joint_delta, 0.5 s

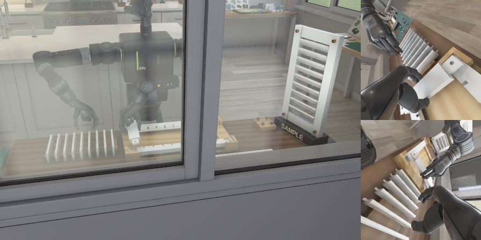R joints 72 86 -73 104 118 -51 -85, 448 -383 906, 42 -5 -91, 13 99 0, 56, tips 15 11 124, 24 82 126, 6 82 126, -10 40 66, -21 39 59. L joints 83 0 -86 80 74 -61 -19, 461 -169 870, 26 14 -96, 6 99 16, 43, tips 15 -18 124, 24 -76 125, 6 -76 125, -10 -43 56, -22 -42 51. Torso joints 255. Base. Camera 1927 -368 1653, -86 26 -45, 28 96 1

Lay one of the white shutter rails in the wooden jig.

R500500500500500500500499t500500500i500500500m500500500r500501499l500500500 L487486491484486511500486t504458485i498523494m499522492r500500500l500500500 B500500500
